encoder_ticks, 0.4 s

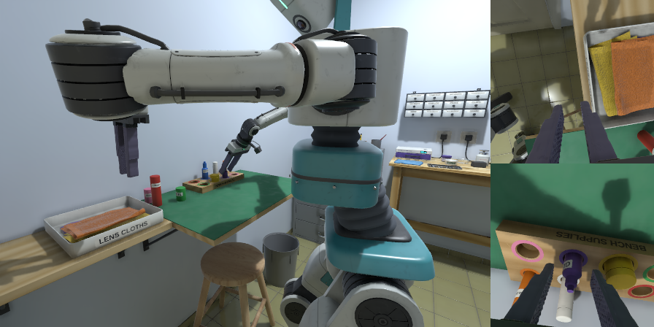R joints 95 74 -117 116 43 -56 79, 509 -399 65, 55 -17 -82, 29 96 0, 53. L joints 86 38 -71 91 85 -103 -57, 514 193 202, 7 -2 -100, 94 -32 7, 25. Torso joints 326. Base. Camera 71 628 336, 31 -93 -21, -95 -31 -1
3123,2888,711,3370,2542,1407,2942,53,3025,2479,1236,3089,3013,880,1402,25,326,0,0,2048

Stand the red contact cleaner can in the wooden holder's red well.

3165,2937,746,3468,2580,1329,2914,53,3025,2478,1235,3087,3012,880,1401,25,326,0,0,2048
